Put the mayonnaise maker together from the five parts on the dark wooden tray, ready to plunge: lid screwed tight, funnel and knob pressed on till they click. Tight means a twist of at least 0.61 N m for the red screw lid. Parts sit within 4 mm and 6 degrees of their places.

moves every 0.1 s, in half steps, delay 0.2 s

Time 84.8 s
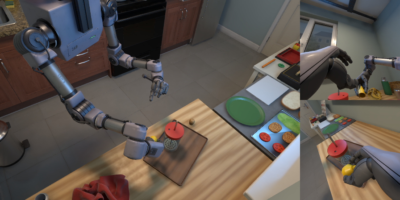C548 R522708378493563578592534481031t515524624i523570625m505569625r488543556l472540551e440680393 L523683425475526407464587534050t515485624i523421625m505419625r489460566l473462559e462696524

R483442603584530495500
R497454599580528492500
R507466588569526489500
R510478559553520491500
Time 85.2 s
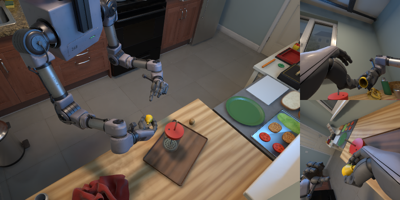C548 R517693399512510599589543485031t515524624i523570625m505569625r488543556l472540551e422690398 L523684425475526407464587534054t515488624i524419625m505418625r489460567l473462559e462696524

R509488535539516493500
R504496514522508495500
Rt501510498i500495499m500496499
hold
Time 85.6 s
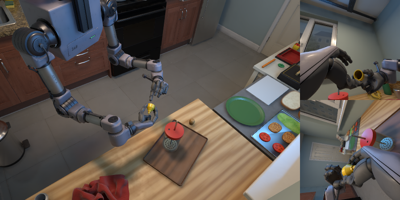C548 R518688409524478594589543488031t515524624i523570625m505569625r488543556l472540551e414694410 L523684425475526407464587534054t515488624i524419625m505418625r489460567l473462559e462696524

hold
L494504485
L490508469502500500500
L486508457
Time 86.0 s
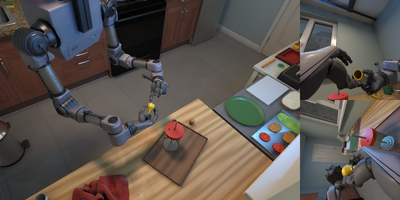C548 R519688410525474593590543488031t515524624i523570625m505570625r488543556l472540551e413695411 L523684425475526407464587534054t515488624i524419625m505418625r489460567l473462559e462696524

L486510457
L489510461
L492510469
L496504482
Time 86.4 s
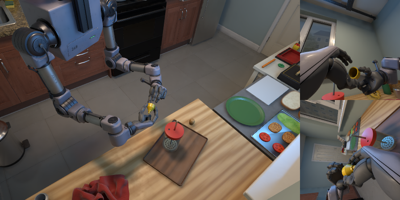C548 R519688410525474593590543488031t515524624i523570625m505570625r488543556l472540551e413695411 L520686417475527407464587535054t515488624i524419625m505418625r489460567l473462559e459696515

hold
hold
Lt500498500i500502500m500502500
Lt500494500i499505500m500505500
Lt500491500i499508500m500508500
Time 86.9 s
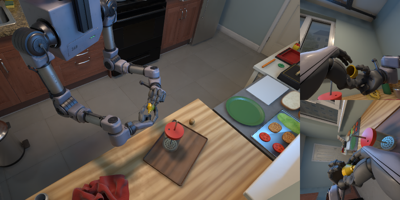C548 R519688410525474593590543488031t515524624i523570625m505570625r488543556l472540551e413695411 L519687414475527407464587535054t515488624i524419625m505418625r489460567l473462559e457696510

Lt500489500i499510500m500510500
Lt500489500i499511500m500511500
Lt500499500i500501500m500501500
Lt501494498i500501499m500501499r500500498l500500499
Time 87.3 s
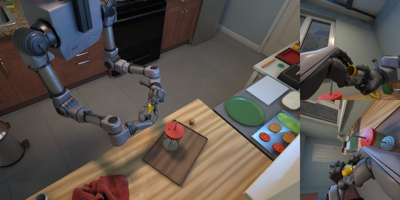C548 R519688410525474593590543488031t515524624i523570625m505570625r488543556l472540551e413695411 L519687414475527407464587535035t515478625i523428625m505428625r489460567l473462559e457696510

Lt501486496i500504498m500504497r500500497l500500497
Lt501482495i499508498m500507497r500500497
Lr500500497l500500498
Lt501482496i499510498m500509498r500500497l500500498
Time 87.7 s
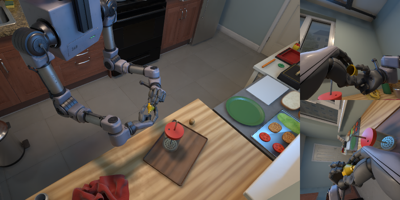C548 R519688410525474593590542488031t515524624i523570625m505570625r488543556l472540551e413695411 L519687414475527407464587535031t515476624i523429625m505429624r489460564l473462557e457696510

Lr500500497l500500498
Lr500500497l500500498
Rt500507499i500496500m500497499 L500500500t503477493i499511497m500511496r500499497l500499498
Rt500502500i500499500m500499500 Lt505462484i498519494m500518493l500499498
Rt500499500i500500499m500501500 Lt506455478i498523492m500521490r500499498l500499498
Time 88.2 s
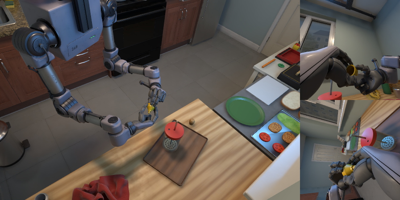C548 R519688410525474593590542488031t515524624i523570625m505570625r488543556l472540551e413695411 L519687414475527407464587535031t515476624i523431625m505430625r489460560l473462554e457696510

Ri500501500 Lt506454477i498525492m500523490r500499498
Rt500499500i500501500m500501500 Ll500499499
Ri500501500m500501500 Lt506455478i498526491r500499499l500499499
Rt500497500i500503500m500503500 Lr500499499
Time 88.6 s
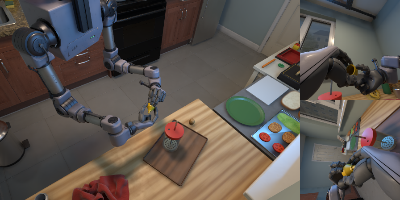C548 R519688410525474593590543488034t515522624i523571625m505570626r488543556l472540551e413695411 L519687414475527407464587535029t515475624i523431625m505431625r488459558l473461552e457696510

Rt500494500i501506500m500507500r500499503l500499502
Rt500491500i501509500m500510500r500498506l501498505
Rr500497507l501497506
Rr500499505l500498505
